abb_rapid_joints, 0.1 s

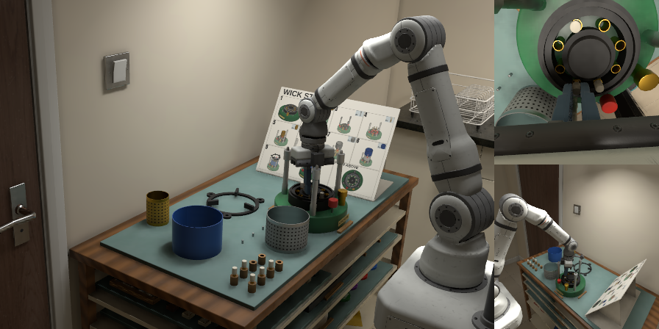R joints 15 21 114 3 50 22, 490 -103 117, -9 7 -99, -63 -77 0, 10. Torso joints 508. Base. Camera -226 1359 815, 50 -79 -36, -83 -55 5
MoveAbsJ [14.7,21.2,114.5,3.3,50.4,22.4], vmax, fine, tool0;
g_MoveTo 10.4;
Set_torso [507.9];
Set_base [0.0,0.0,0.0];

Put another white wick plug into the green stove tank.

MoveAbsJ [14.6,21.8,114.8,3.3,49.5,22.5], vmax, fine, tool0;
g_MoveTo 7.3;
